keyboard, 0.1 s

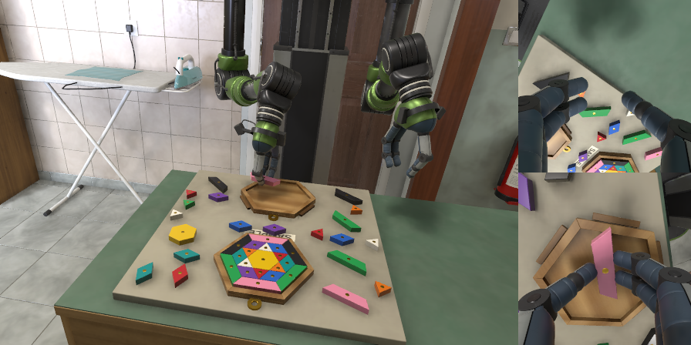R 34 406 783, 1 99 12, 39 -11 91, 15, tips 0 -16 145, 12 16 147, -12 17 146. L 334 318 698, 0 100 0, 39 0 -92, 35, tips 0 27 146, 12 -25 146, -12 -25 146. Base. Camera 1307, 2 45 89, 100 -5 0

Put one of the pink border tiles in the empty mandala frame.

R> d8 f2 w7 q2 x15
